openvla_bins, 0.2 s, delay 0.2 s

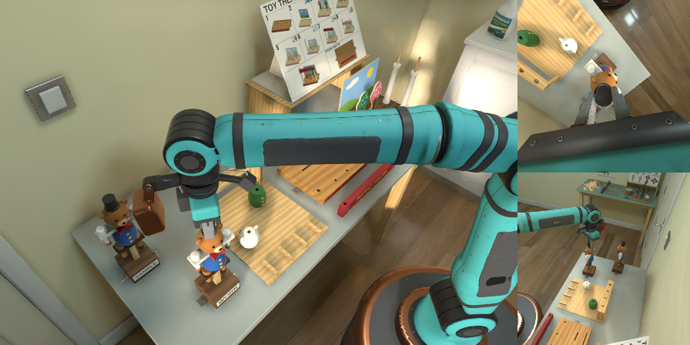R -102 108 739, 0 69 72, 24 70 -67, 27. Camera 875, 0 -69 -73

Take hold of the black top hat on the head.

128 128 128 129 182 186 0
